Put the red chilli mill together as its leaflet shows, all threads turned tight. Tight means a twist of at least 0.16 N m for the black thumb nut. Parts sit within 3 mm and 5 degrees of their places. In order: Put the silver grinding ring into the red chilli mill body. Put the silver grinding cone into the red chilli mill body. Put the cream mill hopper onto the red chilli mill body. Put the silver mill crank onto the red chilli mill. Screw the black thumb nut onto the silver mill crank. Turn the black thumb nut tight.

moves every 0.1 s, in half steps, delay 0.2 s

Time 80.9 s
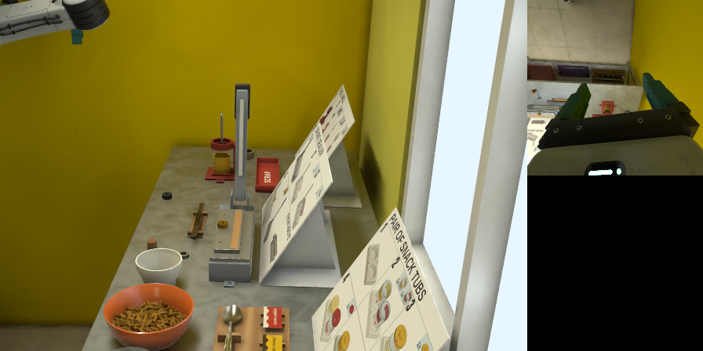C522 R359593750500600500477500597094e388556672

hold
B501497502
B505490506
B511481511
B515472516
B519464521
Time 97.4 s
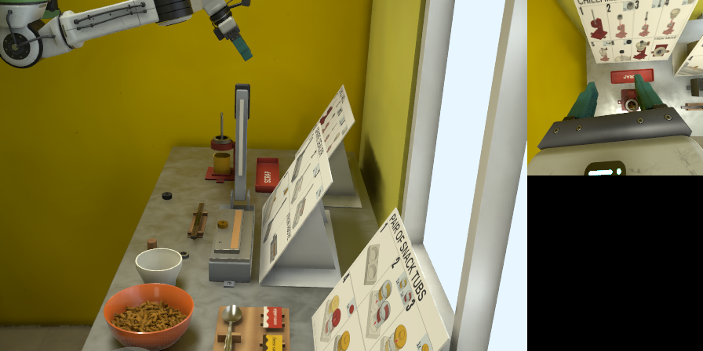C522 R489602751556583506511500401066e443552663

R500500500
B500499500
B502494494
B506484483
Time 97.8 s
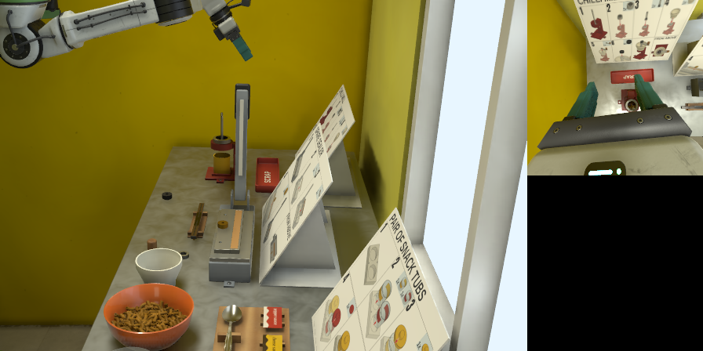C522 R489602751556583506511500401066e443552663

B510474471
R502500496502500501500 B512464459
B515455450
B517448442
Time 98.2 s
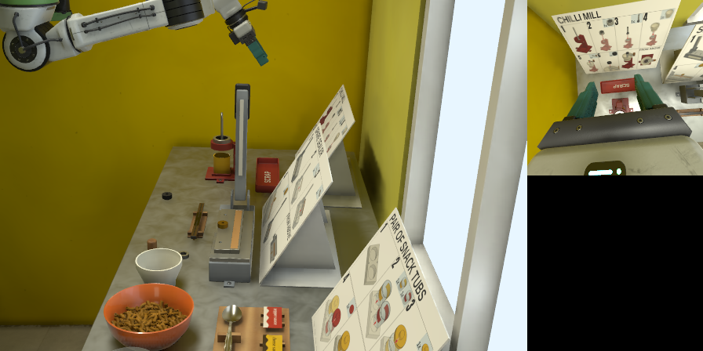C522 R502602736556583503505499400066e451552650

B518443436
B519440432
R500498500 B519438431
B519440433
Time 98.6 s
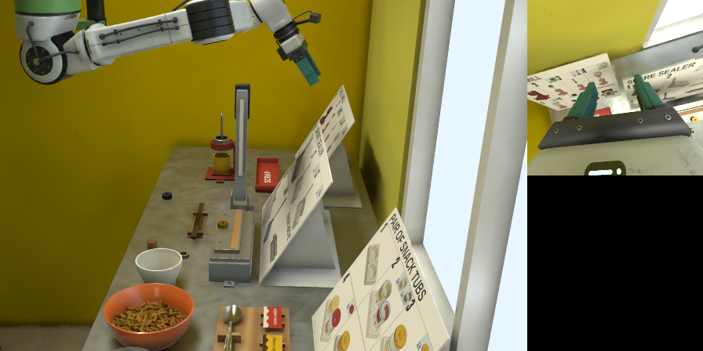C522 R537602680556583493488500401066e472552604

B518444437
B517449443
B515457451
B511466461
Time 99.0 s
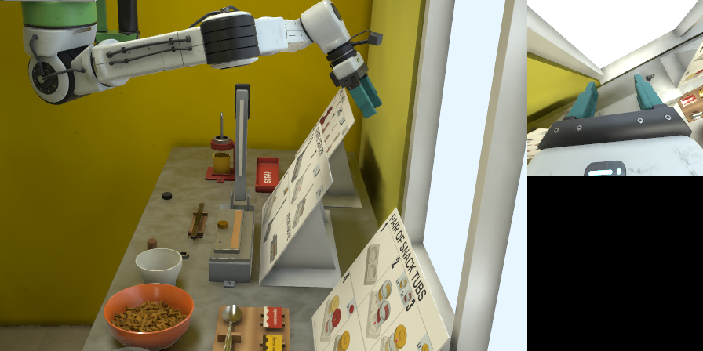C522 R565602608553583482468500405066e486552547

B508477474
B505488486
hold
hold
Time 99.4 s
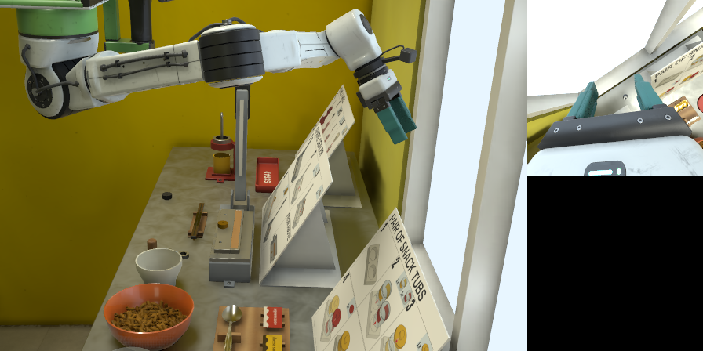C522 R575602564551583477457501410066e489552513

hold
hold
hold
hold
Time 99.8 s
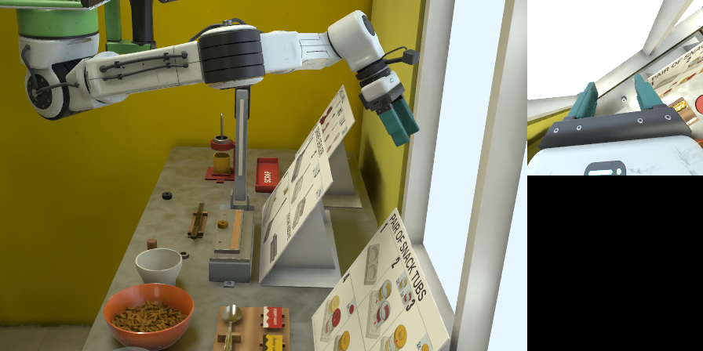C522 R575602561551583476456500410066e489552510

hold
hold
hold
hold
R498510512503502506474
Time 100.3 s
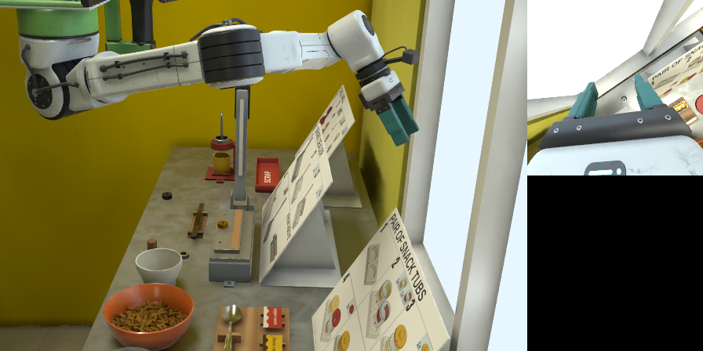C522 R575602561551583476457500410066e489552510

R496524525507504517500
R491548536514506530500
R482568538520508540500
R476588537526510545500
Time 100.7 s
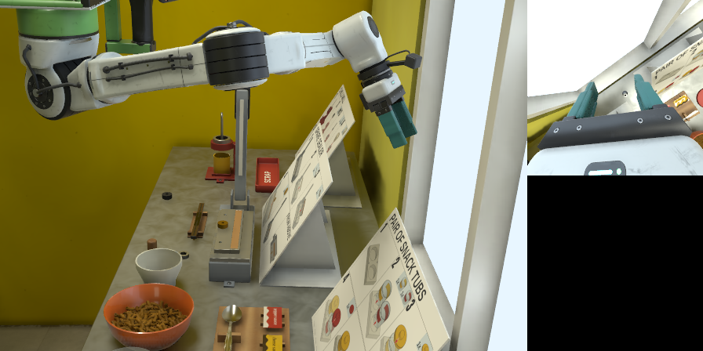C522 R575604564546586477455500411066e491554513

R472596533526510545500e520558531
R472602524525508542500e518562527
R474600516524508537500e512566520
R475600505520508531500e508566511
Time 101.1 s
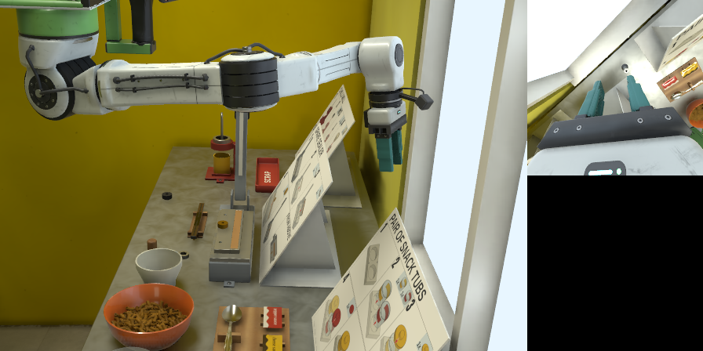C522 R570624572512599493449500414040e496565520

R477598497517506524500e503564506
R479600489512504520500e496564500
R481596481511502514500e496556495
R483586476506502510500
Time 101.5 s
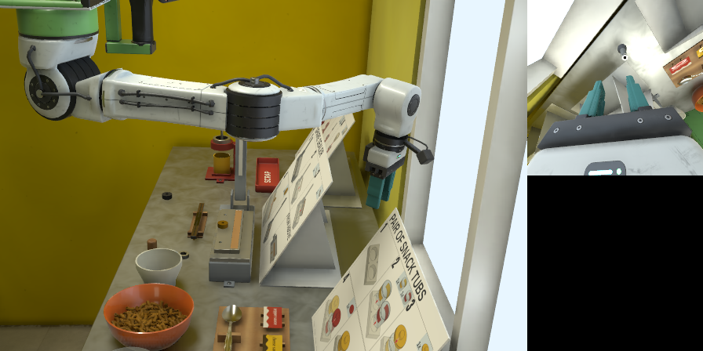C522 R565646573490599507445500417040e498578524

R488572476504502505500
R491552482
R495534488
R498520495500500500500
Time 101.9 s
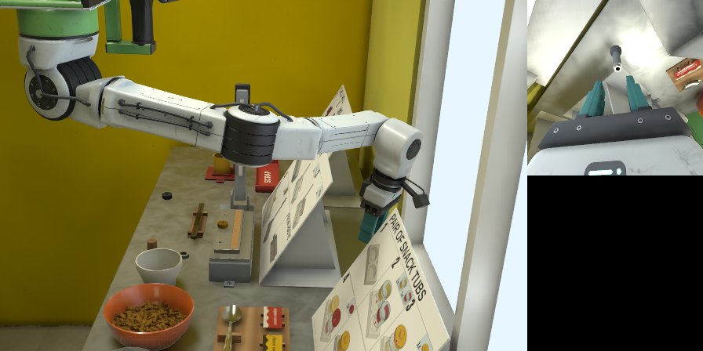C522 R562663568483598511444500417040e496589522

R499512497
hold
hold
hold
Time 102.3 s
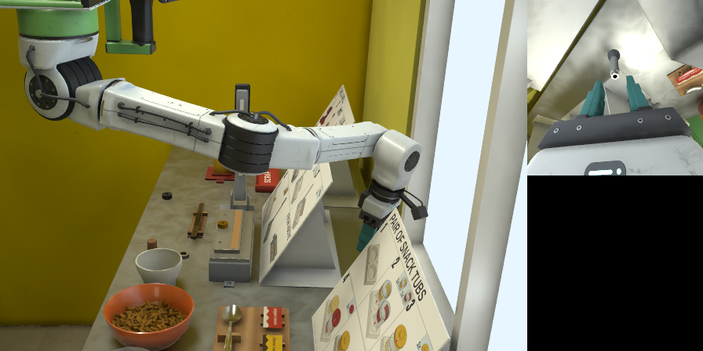C522 R561667567483598512444500417040e496593522

hold
hold
hold
R500498500
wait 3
R498514499
R496530500
R497546501
R497554501e501524516
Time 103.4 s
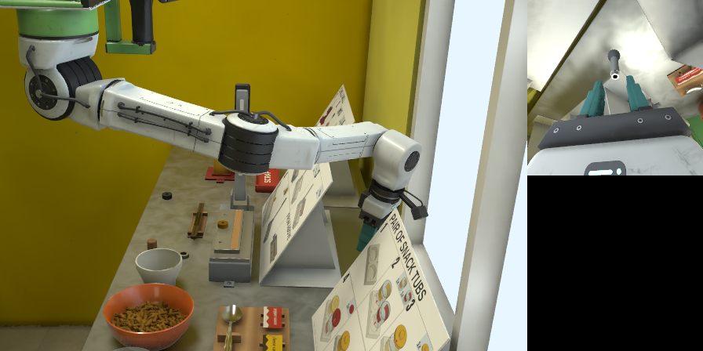C522 R561668567483598511444500417040e496593522

R500546500
R500532500
R500518500
R500510500
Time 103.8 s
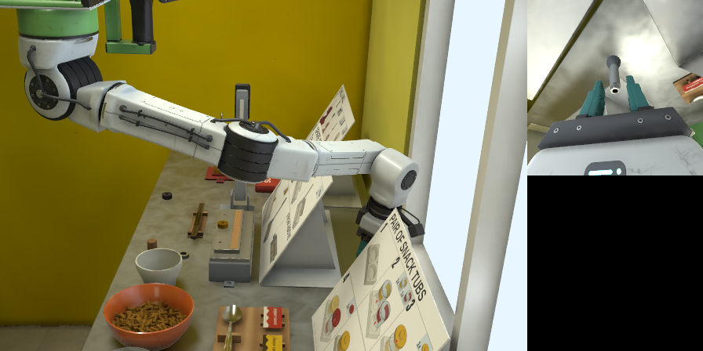C522 R561677567483598511444500417040e495598525

R500504500
hold
hold
hold
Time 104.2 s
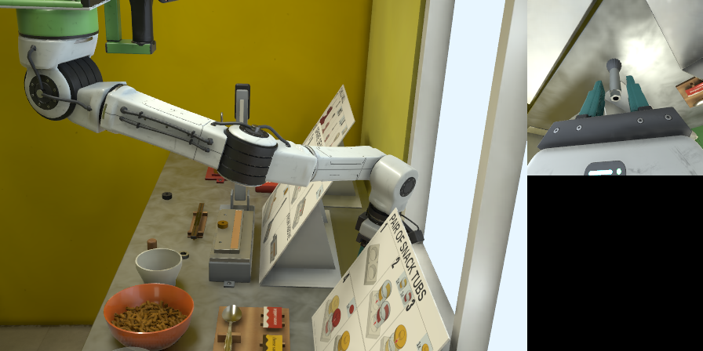C522 R561681567483598511444500417040e495600526

R498498499500500500468
hold
R500500500
hold
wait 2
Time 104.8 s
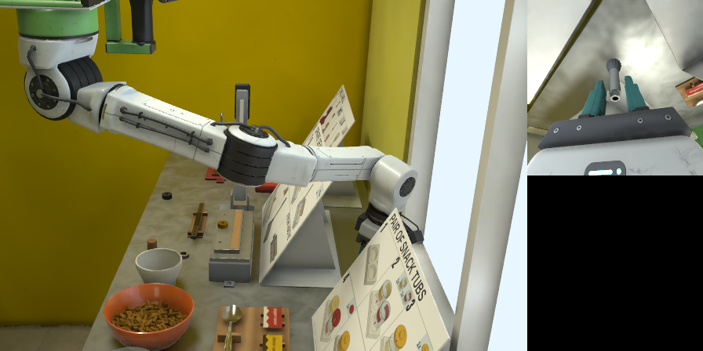C522 R561681567483598511444500417031e495600526

hold
hold
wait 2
R500482500
R500460500
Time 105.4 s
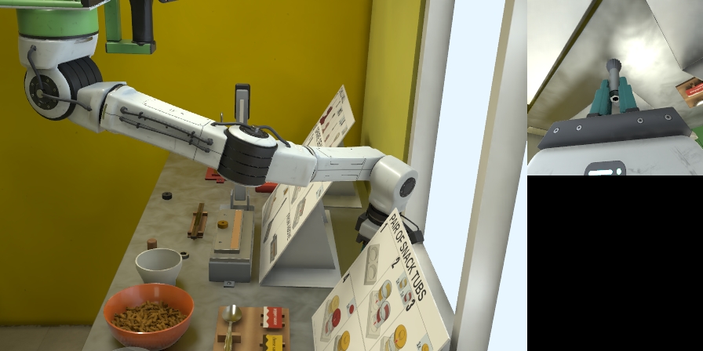C522 R561681567483598511444500417018e495600526

R500432500
R500410500e502450474
R500396500e505440478
R498392499e502440479
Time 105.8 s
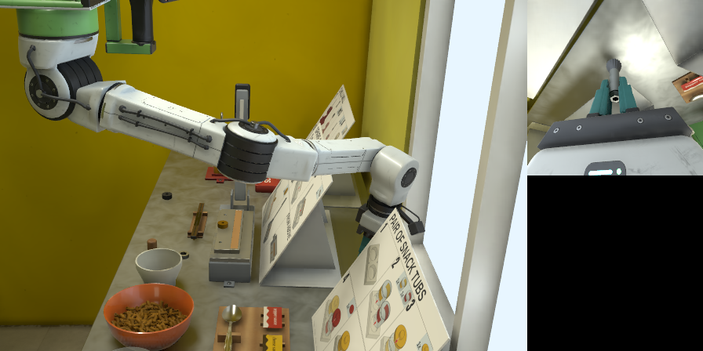C522 R561674567483598511443500417018e495597523

R496392498e502444483
R495392497e499444484
R487394491e493440474
R473398484e486444461
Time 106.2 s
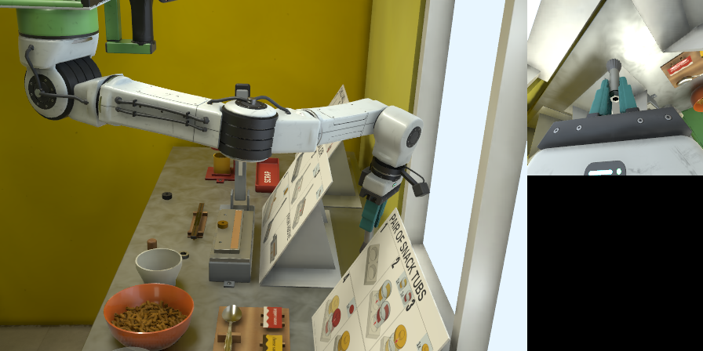C522 R561652567483598511444500417018e496584518

R456406473e473450443
R441416465e466452435
R430432457e454462424
R423442453e449464424
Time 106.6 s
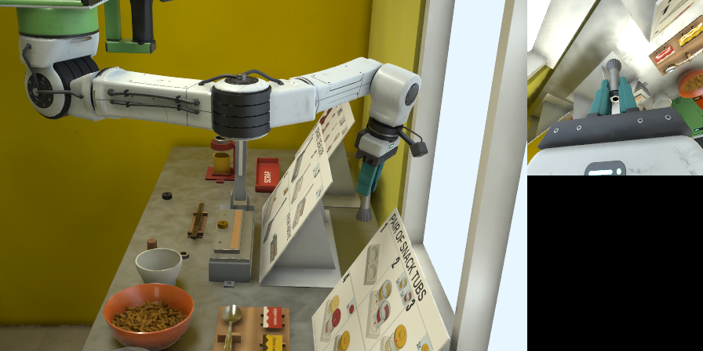C522 R555630564484598511443500418018e493572510

R418448449e441470422
R416452450e438472428
R416452450e436472433
R416454450e433472438
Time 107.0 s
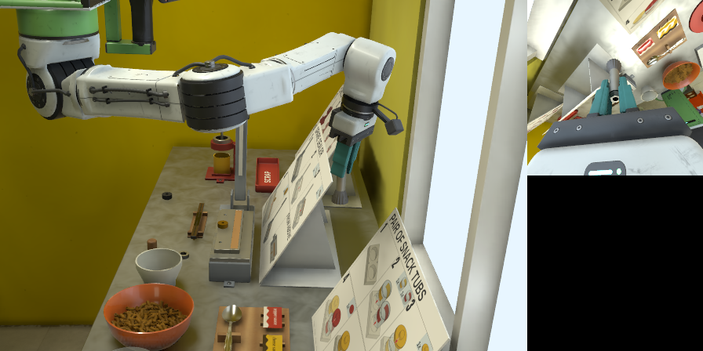C522 R540618554484598511443500418018e482565494

R423458453e434474445
R432462458e440478455
R450472470e454488467
R466480478e470492480
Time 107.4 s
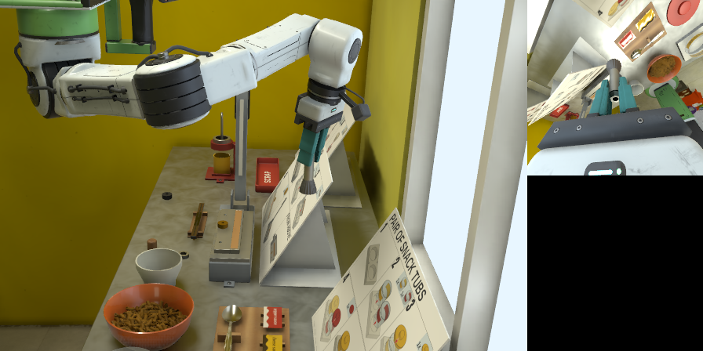C522 R523608543484598511443500418018e468559480

R481488488e483496489
R489492494e489494494
R496496498
R498498499
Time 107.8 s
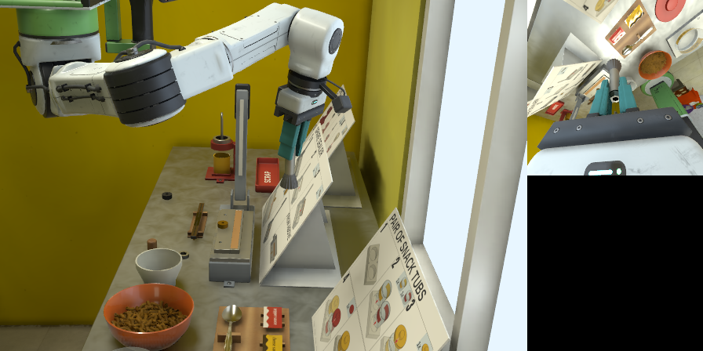C522 R515604538483598511443500417018e460557475

hold
hold
hold
B498503506
B493508518
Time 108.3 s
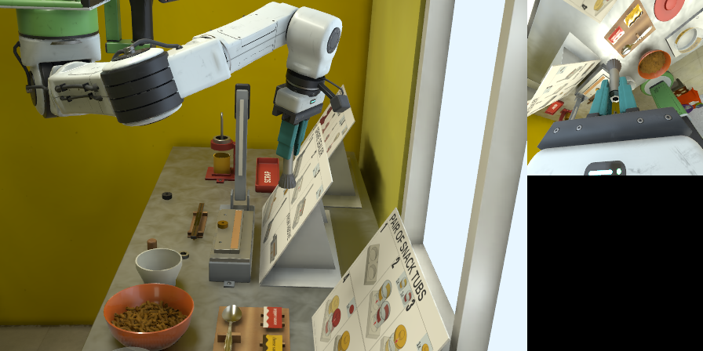C522 R514604538483598511444500417018e460556475

B488514530
B483519540
B479523551
B475527560
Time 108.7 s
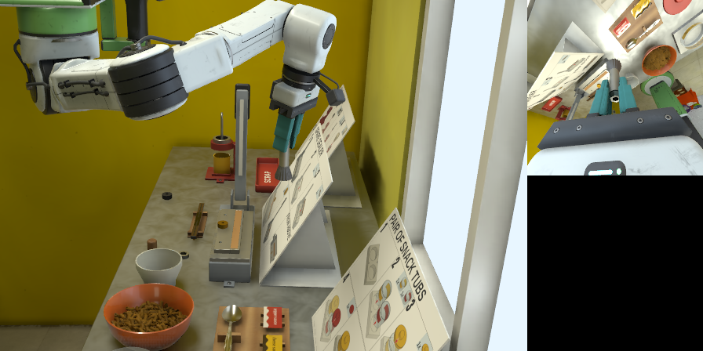C522 R512604551482598511448500415018e461556486

B472530567
B470532572
B468533575
B468533576
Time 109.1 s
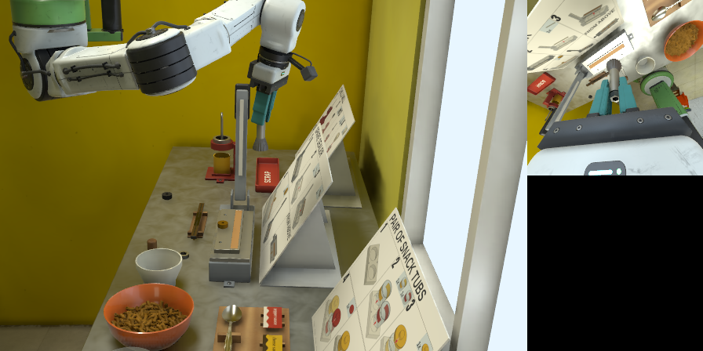C522 R498604596481598507464500407018e460556522

B469533574
B470532570
B473529565
B477525557
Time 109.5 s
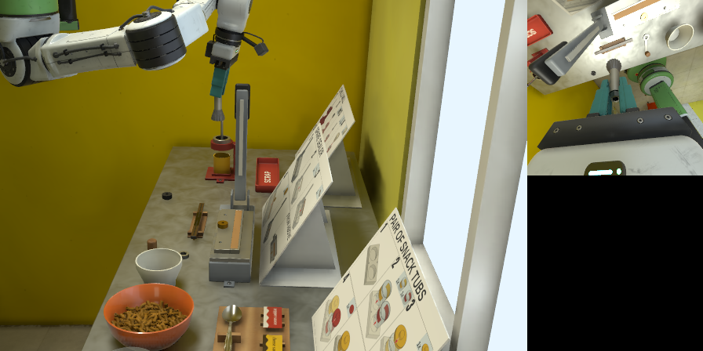C522 R469604648480598503486500401018e449556567

B481521546
B485516535
B490511524
B496506512
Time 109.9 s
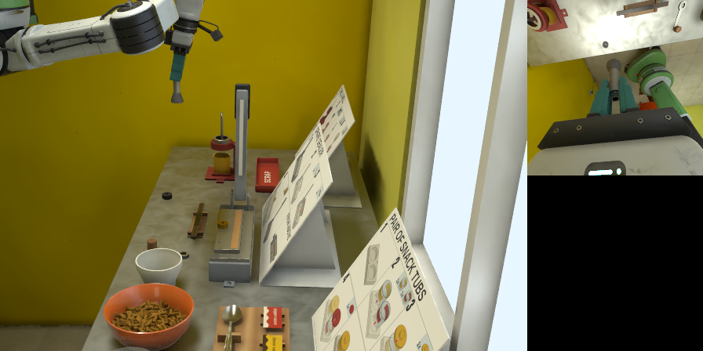C522 R440604682480598499503500400018e434556599

hold
hold
hold
hold
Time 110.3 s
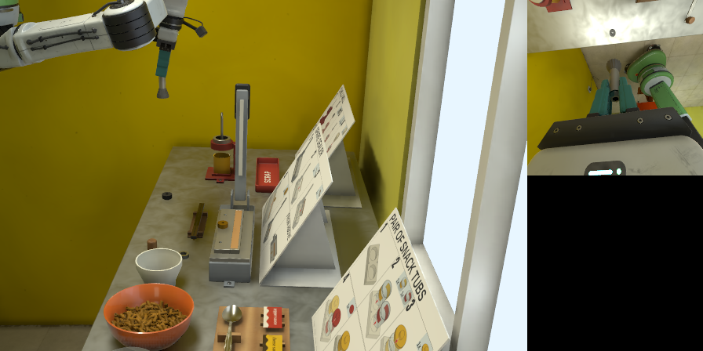C522 R431604690480598498508500400018e429556607

hold
R510500512500508500500 B500500500
R521502529500520500500
R535506550500532500500
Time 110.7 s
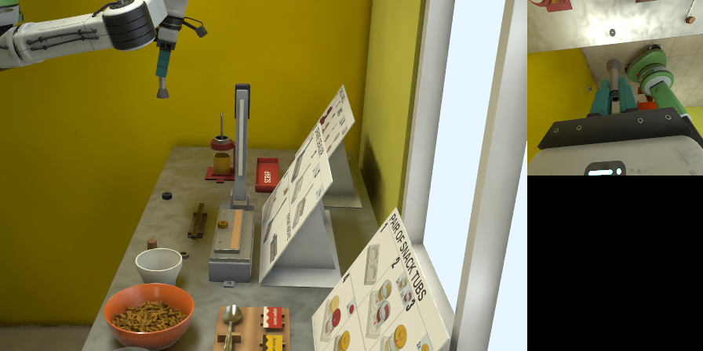C522 R431604690480598498508500400018e429556607

R548510563500542500500e512498551
R557514577500550500500e513498563
R561516581501554498500e512500569
R563518582501554498500e510504573
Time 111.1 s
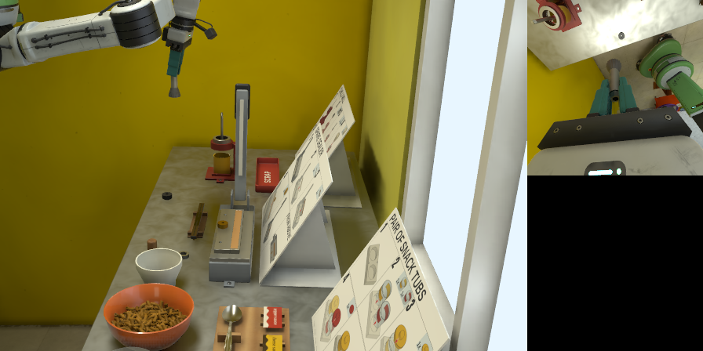C522 R440606702479598503482500402018e431557615

R563520582501556498500e507508573
R563522582501556498500e505510577
R563526582501554498500e502514580
R562532580501552498500e498518582
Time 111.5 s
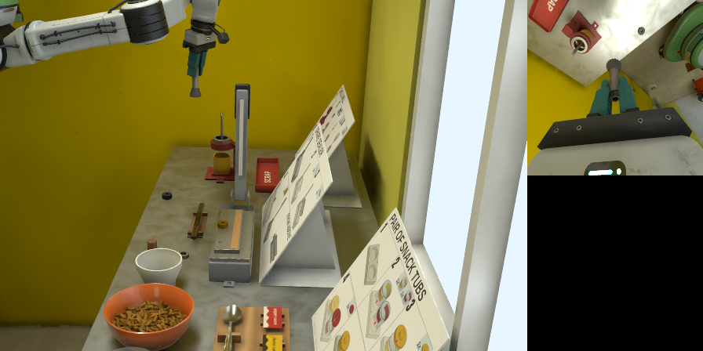C522 R453610719483598511445500417018e433558630

R558540575500550500500e494522585
R549544562501544498500
R538548549501534498500
R522542527501520498500
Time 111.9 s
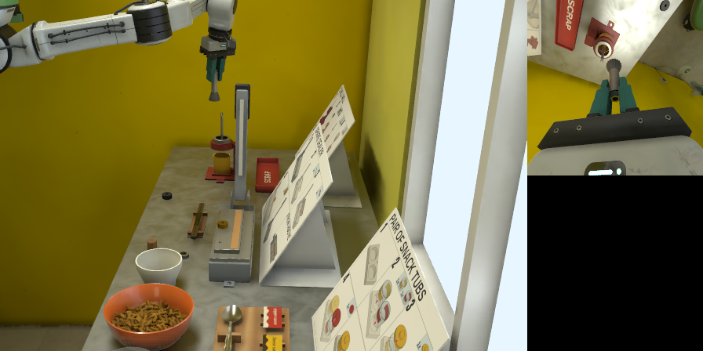C522 R465618736487598516418499442018e432562648

R510530512
R502518501
R500510500
hold
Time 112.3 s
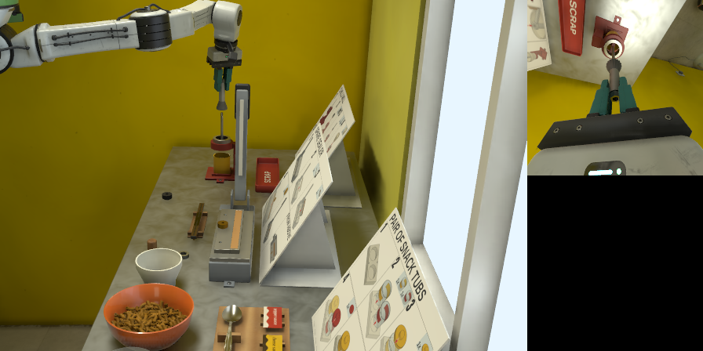C522 R469626741490598518412500453018e431567656

hold
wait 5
R500500500
R498504499
R498506499499498502500
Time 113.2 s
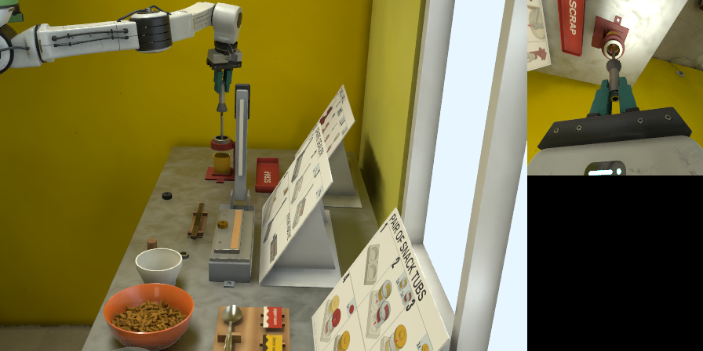C522 R469627741491598518412500452018e432568656

R500504500
R500504500
R500504500
R500504500
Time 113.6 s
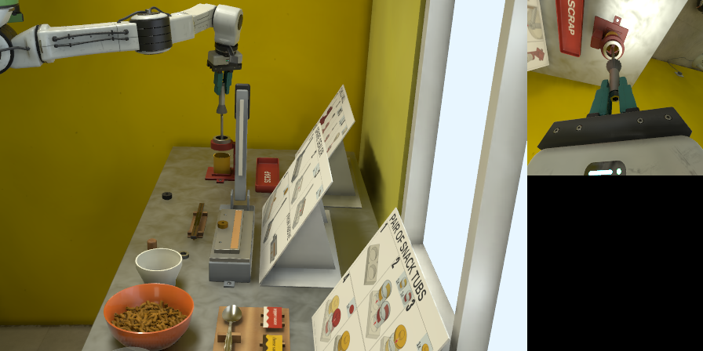C522 R469629741489598517412499452018e431569656

R500506500
R498508499
R498508499
R500508500
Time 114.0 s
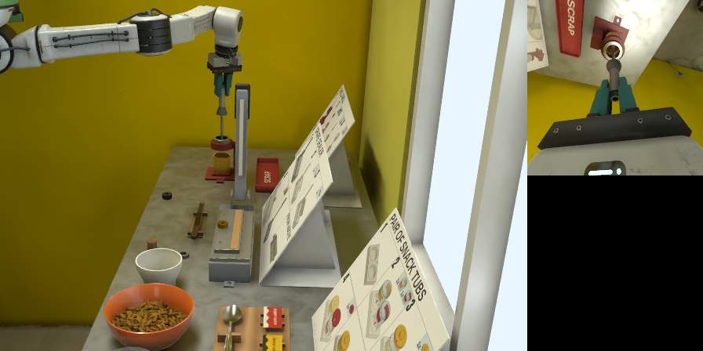C522 R469630741490598517412499452018e431570656

R500508500
R500498500
hold
hold
hold
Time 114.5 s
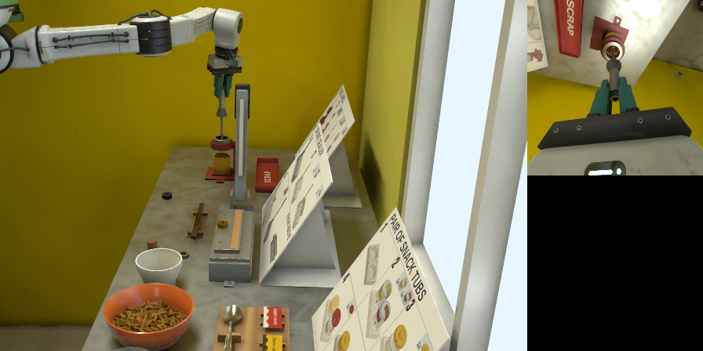C522 R469631741490598517412499452018e432571656

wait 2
R498498499
R496498498
R496500498
hold
R499498497
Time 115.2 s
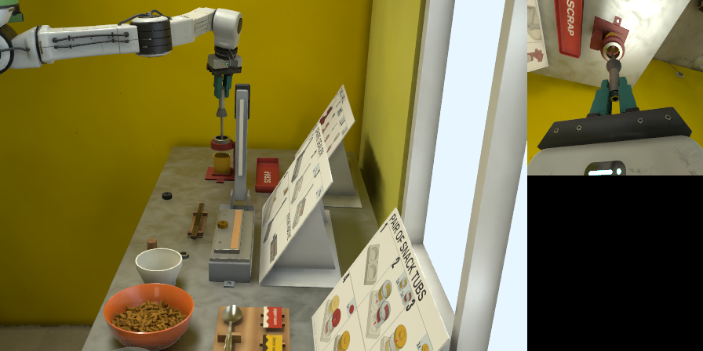C522 R469631741490598518412500452018e432571656

R502498496
R504498497
R504498500
R503498504
